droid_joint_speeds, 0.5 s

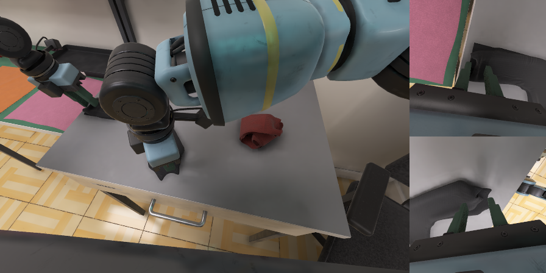R joints 142 -3 -100 100 99 -76 164, 403 107 168, 8 4 -100, -89 -45 -9, 40. L joints 121 65 -84 92 94 -78 23, 577 388 147, 17 -20 -97, -7 -98 19, 27. Torso joints 256. Base. Head 5 55. Camera 231 6 504, 57 5 -82, 8 -100 0

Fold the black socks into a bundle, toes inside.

[0.00, 0.00, 0.00, 0.00, 0.00, 0.00, 0.00, 0.64, 0.21, -0.19, -0.01, -0.12, -0.16, -0.47, 0.03, 0.64, 0.000, 0.000, 0.000, 0.000, 0.00, 0.00]
